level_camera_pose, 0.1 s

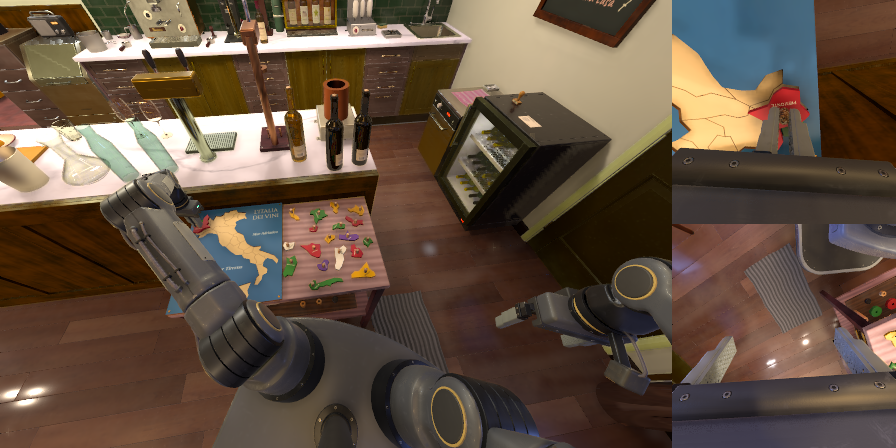R 391 479 89, 0 100 0, -96 0 28, 110. L -550 719 524, 0 100 0, -100 0 10, 10. Base. Camera 767, 0 81 59, 100 0 0
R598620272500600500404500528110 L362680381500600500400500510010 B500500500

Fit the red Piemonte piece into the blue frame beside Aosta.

L363681381500600500401500511006
